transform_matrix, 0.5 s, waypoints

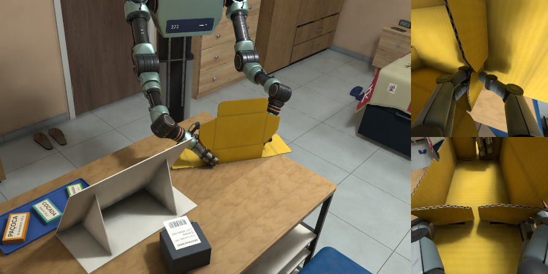R 626 -88 25, 2 79 -61, 100 -2 1, 126, tips 0 -89 136, 12 85 138, -12 77 144. L 657 124 31, 22 -41 -88, 13 91 -39, 0, tips 0 6 144, 12 -8 147, -12 -8 146. Base. Camera 1807 -626 955, -76 34 -56, 36 93 7
right matrix: 0.000 1.000 0.024 0.626 0.615 -0.019 0.789 -0.088 0.789 0.015 -0.615 0.025; gripper: 0.126; thumb: 0.000 -0.089 0.136; index: 0.012 0.085 0.138; middle: -0.012 0.077 0.144
left matrix: -0.967 0.125 0.221 0.657 0.024 0.911 -0.411 0.124 -0.253 -0.392 -0.885 0.031; gripper: 0.000; thumb: 0.000 0.006 0.144; index: 0.012 -0.008 0.147; middle: -0.012 -0.008 0.146
base: 0.000 0.000 0.000

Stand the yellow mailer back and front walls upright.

right matrix: 0.002 1.000 0.019 0.627 0.614 -0.016 0.789 -0.087 0.789 0.011 -0.614 0.021; thumb: 0.000 -0.079 0.141; index: 0.012 0.077 0.142; middle: -0.012 0.062 0.149
left matrix: -0.970 0.121 0.209 0.656 0.025 0.910 -0.414 0.123 -0.241 -0.396 -0.886 0.028; thumb: 0.000 0.008 0.144; index: 0.012 -0.011 0.147; middle: -0.012 -0.009 0.146
